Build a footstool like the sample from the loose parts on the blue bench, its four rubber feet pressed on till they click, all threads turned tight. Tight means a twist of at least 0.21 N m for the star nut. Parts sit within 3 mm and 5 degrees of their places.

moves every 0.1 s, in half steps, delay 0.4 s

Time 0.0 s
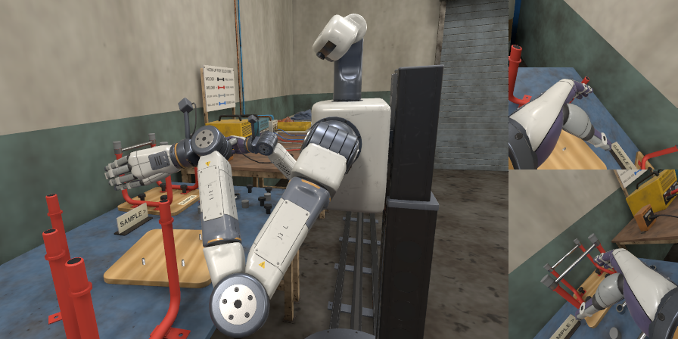C515 R457557558404525485482489598096t515488623i521606624m504606625r487607622l472604602e563609554 L425543434437531571574496567096t515512623i521394624m504394625r487393622l472396602e491591365

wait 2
Li501500500r500511501l500502501
Li502500500m501500500r500542494l502524507
Lm502500500r502564467l506554496
Li502500500r503553448l507562468
Lr502525453l504539454
Lr501504475l502513462
Ll500499484
Lt500499500i500501500m500501500r500500497l501500495
L500496498496500500500t500488501i500515501m500512500l501500497
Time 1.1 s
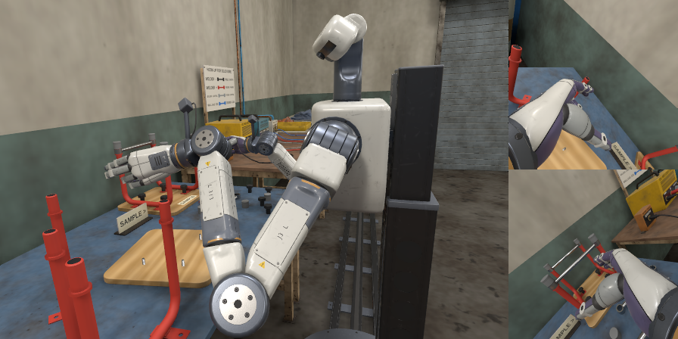C515 R457557558404525485482489598096t515488623i521606624m504606625r487607622l472604602e563609554 L425543434437531571574496567096t515512623i523395624m506394625r489456593l477448599e491591365

L498492496492502499500
L493486485484502499500t500485501i500513500m500512500l500500499
L488482473474502498500t500487500i500511500m500512500
L486480457464502497500t500487500i500512500m500512500
L483484442460504497500t500487500i500512500m500512500
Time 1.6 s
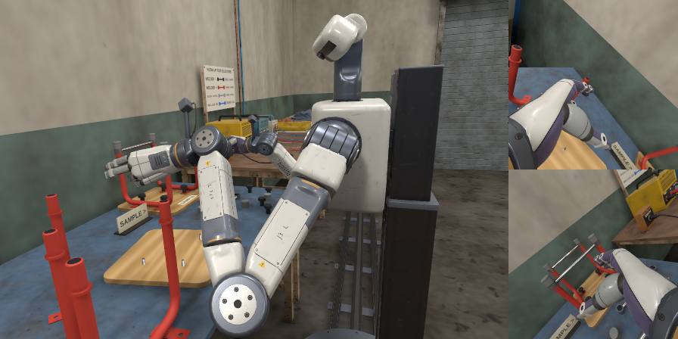C515 R457557558404525485482489598096t515488623i521606624m504606625r487607622l472604602e563609554 L425543434437532571574496567096t515509624i524399625m506397625r490460567l479461561e490590365

L482490434458504494500t500488500i500510500m500512500
L482496432458504494500i500505500m500506500e523442438
L482502432458504494500t500498500i500503500m500505500e531446440
L484508432460504497500t500502500m501500500e537454449
L489514437460504497500t500492499i499506499m500506499r500499499l500500499
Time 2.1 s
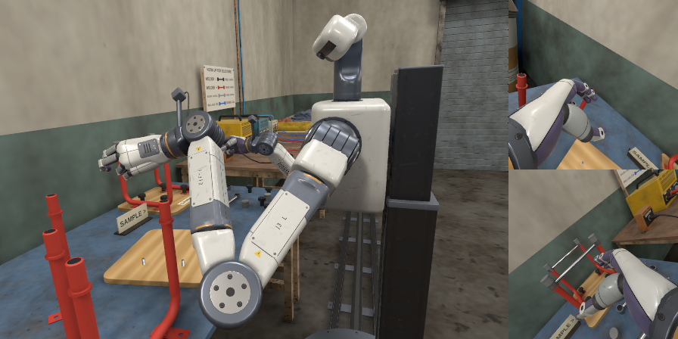C515 R457557558404525485482489598096t515488623i521606624m504606625r487607622l472604602e563609554 L422539425440549563576511564054t515488624i524421625m506417625r490460566l479461560e488580356

L493522439458506494500t500499500i500501500m500501500r500499500l501500500
L499530444459508492500t501489498i499505499m500506498r500500498l501500499
L504540448460508493500t500502500i500497500m500499500r500500501l501500500
L514552455460510493500
L520562460461512491500i501497501m500498501r500500501
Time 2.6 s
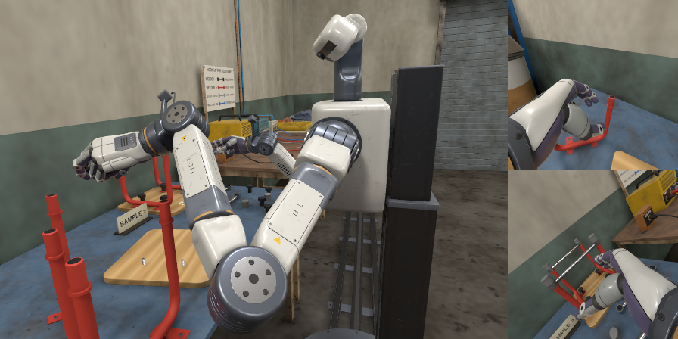C515 R457557558404525485482489598096t515488623i521606624m504606625r487607622l472604602e563609554 L418542406445573541579531552036t515479624i523429625m506426625r490460566l478461559e497566341

L527572464463516489500
L533580465465518487500
L539590461469520483500
L544594458472522479500
L544598454478524476500e588534504
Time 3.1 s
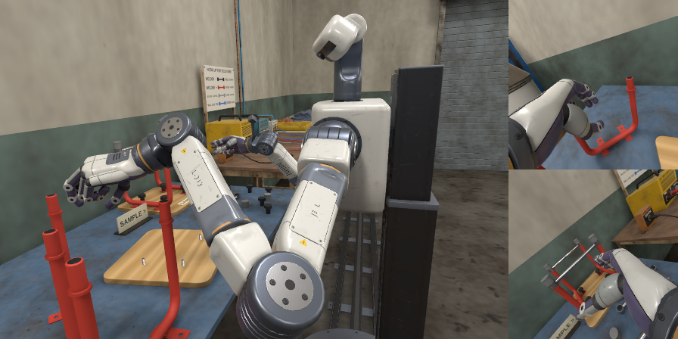C515 R457557558404525485482489598096t515488623i521606624m504606625r487607622l472604602e563609554 L421553394452586519585540534037t515478624i523427625m506427625r490460566l479461559e507568337

L543596447484526475500e586522501
L541594441488528473500
L538590437492528471500
L533582441494528471500
L529574446496526472500
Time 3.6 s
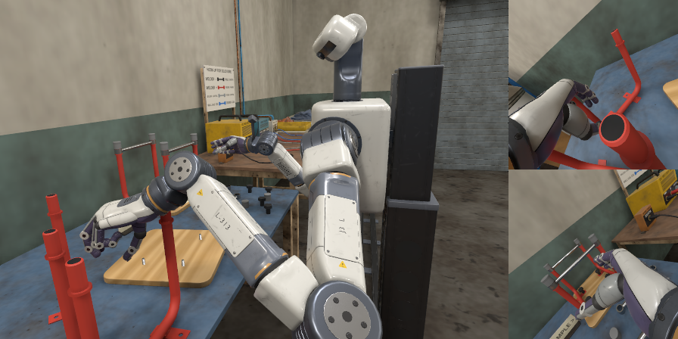C515 R457557558404525485482489598096t515488623i521606624m504606625r487607622l472604602e563609554 L431576383468595503595532508037t515479624i524427626m506427625r490460566l479461559e526580338

L522556460498522478500
L510534475497514484500
L505516488497508492500
hold
hold
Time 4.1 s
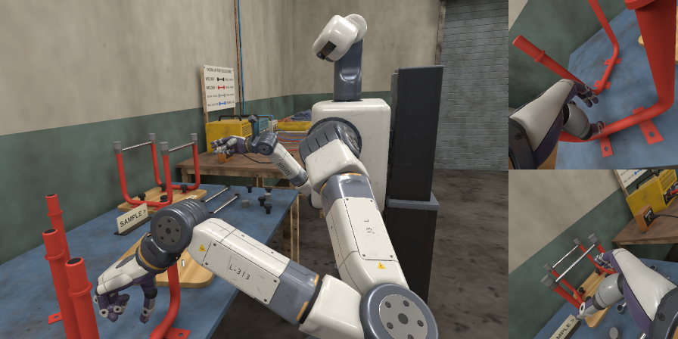C515 R457557558404525485482489598096t515488623i521606624m504606625r487607622l472604602e563610554 L441598368492600501598508483037t515479624i524427626m506427625r490460566l479461559e541581338

hold
L498502500
L498510498
L497520492
L495534488
L495544484
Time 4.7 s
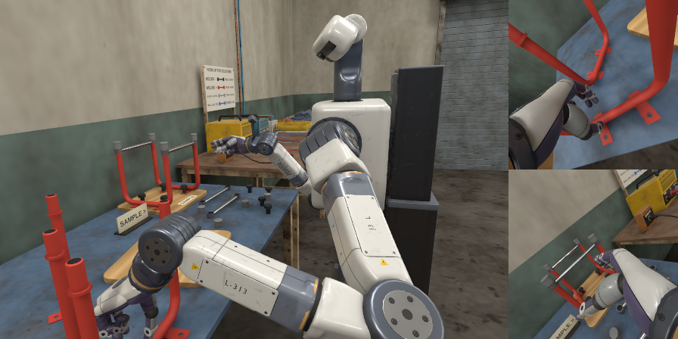C515 R457557558404525485482489598096t515488623i521606624m504606625r487607622l472604602e563610554 L443603365500600500597500476037t515479624i524427626m506427625r490460566l479461559e542579337

L495542484
L497538486
L497530490
L499528492
L499520494
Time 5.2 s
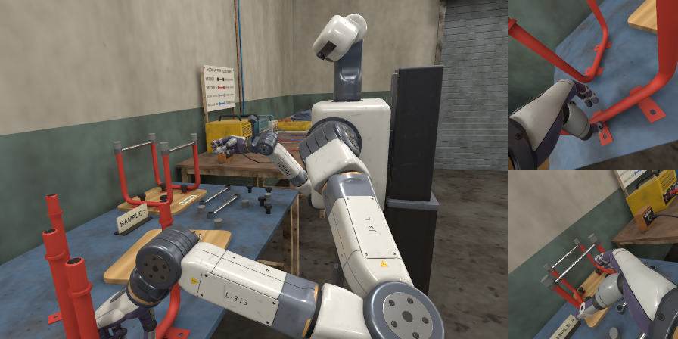C515 R457557558404525485482489598096t515488623i521606624m504606625r487607622l472604602e563610554 L442609362500600500597500476037t515479624i524427626m506427625r490460566l479461559e543580338

L499514494
L498508498
hold
hold
Lt500495500i500506499m500505500
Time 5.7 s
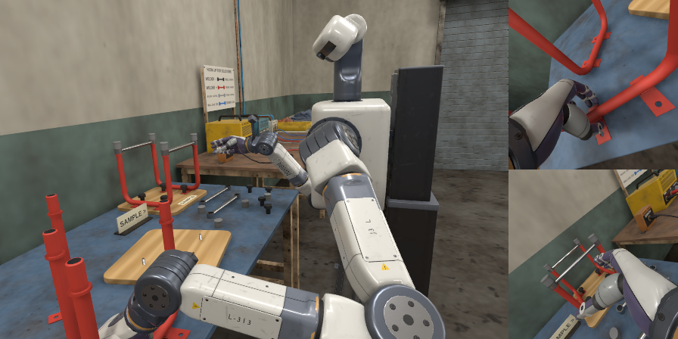C515 R457557558404525485482489598096t515488623i521606624m504606625r487607622l472604602e563610554 L442617360500600500597500476037t515479624i524427626m506427625r490460566l479461559e544582339

hold
Li500506500
Lt500496500i500504500m500505500
Lt500497500i500504500m500505500
Lt500497500i500505500
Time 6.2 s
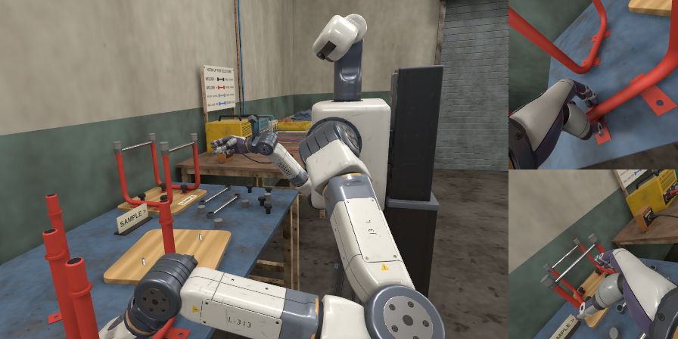C515 R457557558404525485482489598096t515488623i521606624m504606625r487607622l472604602e563610554 L441618359500600500597500476033t515478624i524430625m506429625r490460566l479461559e544583339

Lt500496500m500505500
Lt500496500i500504500m500505500
Lt500496500i499500500
Lt500496499i499502499m500501499
Lt501488496i499506498m500505497r500500498l500500498
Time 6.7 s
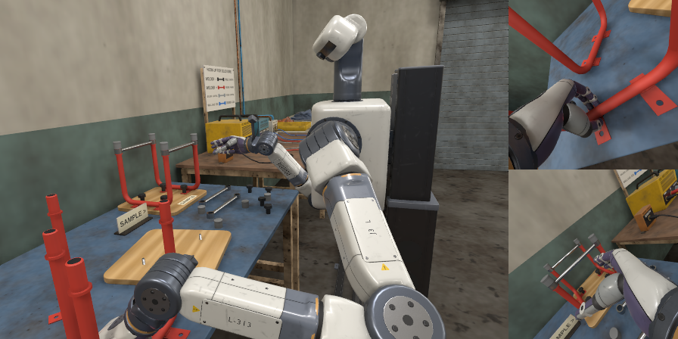C515 R457557558404525485482489598096t515488623i521606624m504606625r487607622l472604602e563610554 L441618359500600500597500476022t515473624i524437625m506436625r490460566l479461559e544582339

Lt502480494i499510497m500509496r500500497
Lt502478493i498511497m499510496l501500497
Lm499510496r500500497
L500500500t502478493i498511497m499511496r500500497l501499497
L500496498i499511496
L500492498r500500497l500500498
L500482500r500500497l500500498
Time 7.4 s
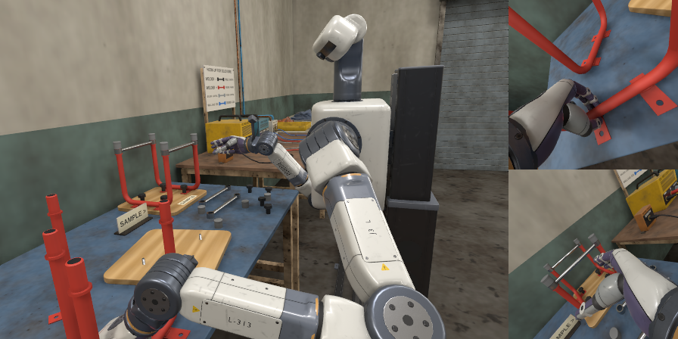C515 R457557558404525485482489598096t515488623i521606624m504606625r487607622l472604602e563610554 L441618359500600500597500476016t515470624i523439625m506439625r490460563l479461557e544582339

L500468502502500500500
L500454502
L500446500502500498500r500499498l500499498
L500454500
L498468500
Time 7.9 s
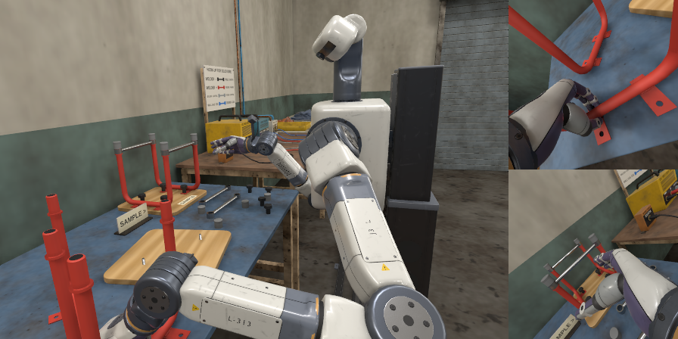C515 R457557558404525485482489598096t515488623i521606624m504606625r487607622l472604602e563610554 L441616359500600500597500476016t515470624i524439625m506439625r490460559l479460553e544582339

L500484502r499499499l500499499
L500492502
hold
Lr500498499
hold
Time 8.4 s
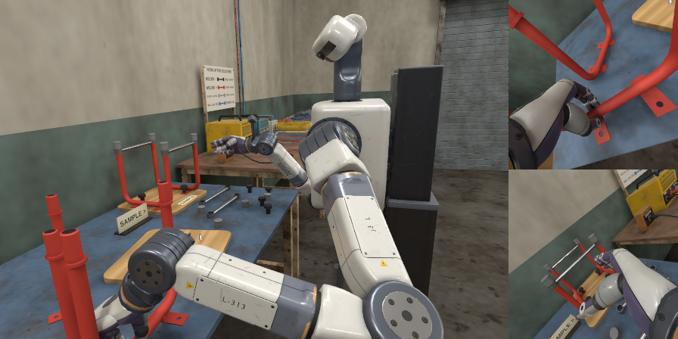C515 R457557558404525485482489598096t515488623i521606624m504606625r487607622l472604602e563610554 L441607359500600500597500476016t515470624i524439625m506439625r490459557l479459551e542579337

L502496502502502500500
L502494502502504500500
L501494512502510500500
L500494528502514498500e491488493
L498494550502518498500e485486491
L498496574502520500500
L498498590502520500500
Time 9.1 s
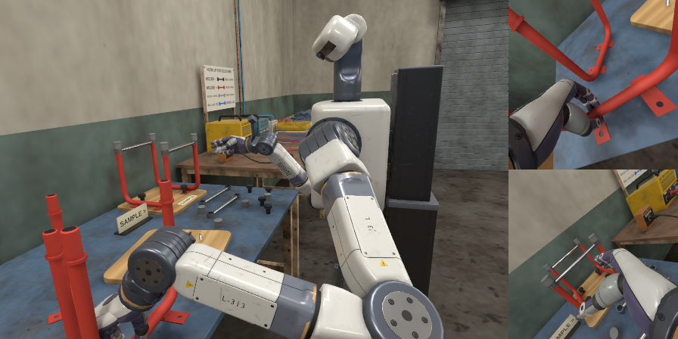C515 R457557558404525485482489598096t515488623i521606624m504606625r487607622l472604602e563610554 L441606360500600500597500474016t515470624i524439625m506439625r490457556l478458551e542579337

L500498598502520498500
L499496600502518498500
L497496600502518500500
L497496602504518500500
L499494604504520498500
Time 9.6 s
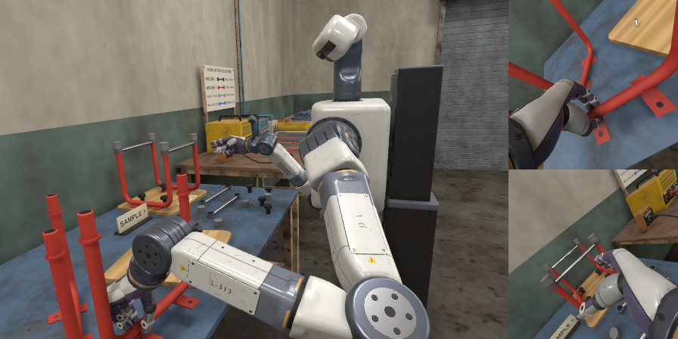C515 R457557558404525485482489598096t515488623i521606624m504606625r487607622l472604602e563609554 L441606376501600500591500458016t515471624i524439625m506439625r490457556l478458551e537577335

L497490602502522498500
L497488600502524500500
L495486600504524500500e422496523
L495484602504526500500e422528545
L491480602502528498500
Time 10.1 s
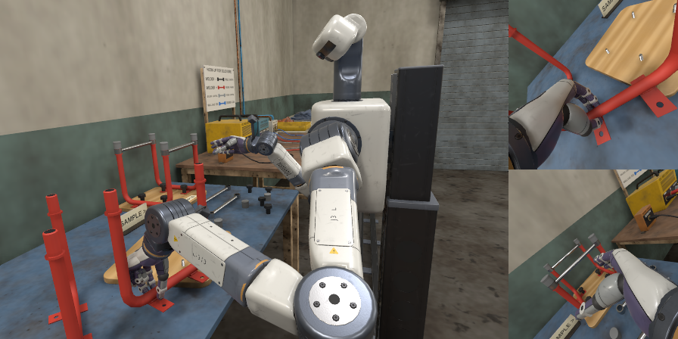C515 R457557558404525485482489598096t515488623i521606624m504606625r487607622l472604602e563609554 L440606402501600500583499444016t515471624i524439625m506439625r490457556l478458551e523572334

L491480602502532498500
L489480601504532498500
L489482601504534498500
L487484601502534500500
L485486601502532500500
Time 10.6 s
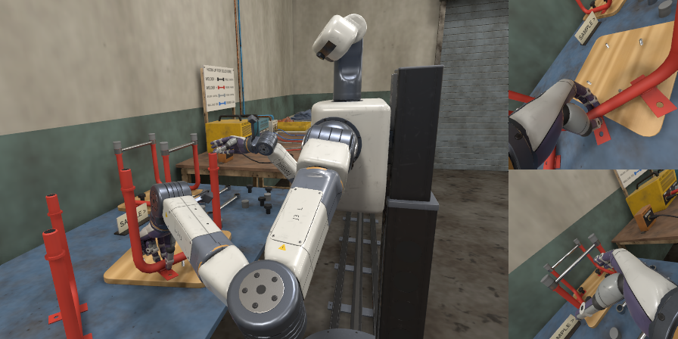C515 R457557558404525485482489598096t515488623i521606624m504606625r487607622l472604602e563610554 L439603427501600500568499426016t515471624i524439625m506439625r490457556l478458551e502574342

L483486601502532498500
L483488599502532498500
L483490601502532498500
L481494599500530500500
L481496599502530500500
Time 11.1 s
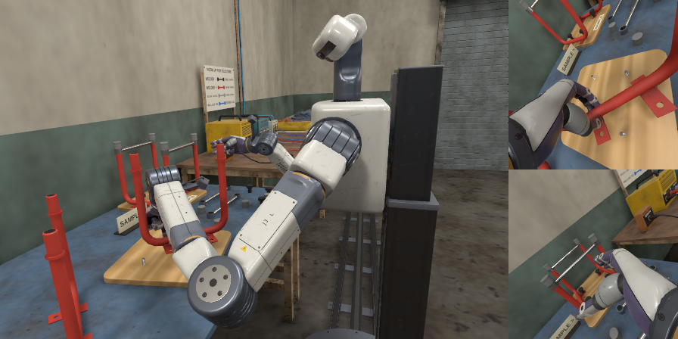C515 R457557558404525485482489598096t515488623i521606624m504606625r487607622l472604602e563610554 L436600453501600500543500410016t515471624i524439625m506439625r490457556l478458551e484583363

L481498599502532498500
L482500597502532498500
L482504595500532498500
L485510581500528500500
L488514563502524500500
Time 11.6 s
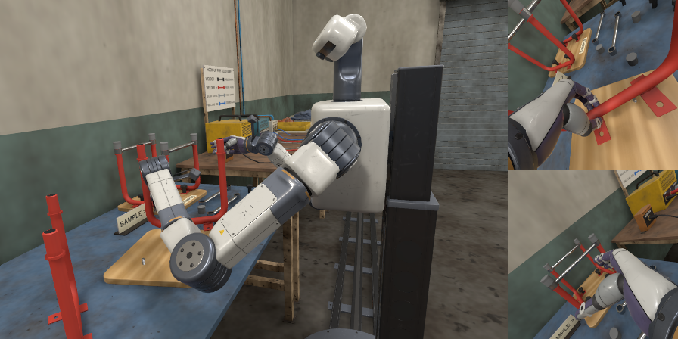C515 R457557558404525485482489598096t515488623i521606624m504606625r487607622l472604602e563610554 L431600478501600500517500401016t515471624i524439625m506439625r490457556l478458551e471583388

L493516540502518500500
L496514522502512498500
L497508510
L500502504500502498500t504477492i498510497m500511494
L500498500
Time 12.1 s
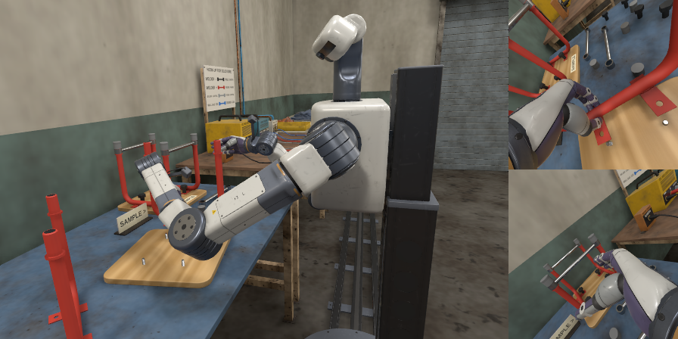C515 R457557558404525485482489598096t515488623i521606624m504606625r487607622l472604602e563610554 L427603499501600499491500400016t515471624i524439625m506439625r490457556l478458551e465579410

hold
hold
hold
L502494498498500498500
hold
